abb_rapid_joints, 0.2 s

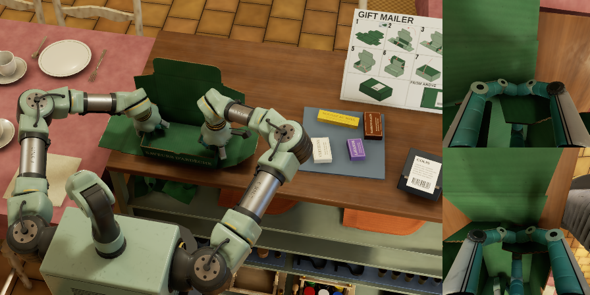R joints 109 26 -114 95 -105 83 73, 549 -124 48, 13 0 -99, -85 52 -11, 0, tips 0 -6 131, 6 2 131, -9 7 132. L joints 101 23 -113 90 -123 73 81, 626 110 13, 39 -1 -92, 81 48 34, 0, tips 0 7 131, 5 -2 131, -11 -4 132. Torso joints 293. Base. Camera -580 -411 1555, 60 15 -79, 21 -98 -3
T_ROB_R: MoveAbsJ [108.7,25.6,-114.1,94.5,-104.9,83.4,72.8], vmax, fine, tool0;
T_ROB_R: g_MoveTo 0.3;
T_ROB_R: Set_thumb [0.0,-6.4,131.4];
T_ROB_R: Set_index [6.0,2.4,131.0];
T_ROB_R: Set_middle [-9.3,6.9,132.4];
T_ROB_L: MoveAbsJ [101.5,23.4,-113.4,90.4,-122.6,72.6,80.9], vmax, fine, tool0;
T_ROB_L: g_MoveTo 0.1;
T_ROB_L: Set_thumb [0.0,7.1,131.5];
T_ROB_L: Set_index [5.1,-1.6,131.5];
T_ROB_L: Set_middle [-11.1,-3.6,132.2];
Set_torso [293.4];
Set_base [0.0,0.0,0.0];

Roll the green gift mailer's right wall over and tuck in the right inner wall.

T_ROB_R: MoveAbsJ [106.6,23.8,-114.6,89.3,-103.8,83.3,69.2], vmax, fine, tool0;
T_ROB_R: g_MoveTo 6.5;
T_ROB_R: Set_thumb [0.0,7.5,120.3];
T_ROB_R: Set_index [-11.6,-6.8,113.8];
T_ROB_R: Set_middle [11.3,-7.0,112.7];
T_ROB_L: MoveAbsJ [100.5,25.8,-115.3,99.9,-140.2,70.3,96.3], vmax, fine, tool0;
T_ROB_L: g_MoveTo 7.0;
T_ROB_L: Set_thumb [0.0,-6.4,120.7];
T_ROB_L: Set_index [-14.0,7.6,112.8];
T_ROB_L: Set_middle [10.7,6.2,112.8];
Set_base [0.1,0.0,0.0];
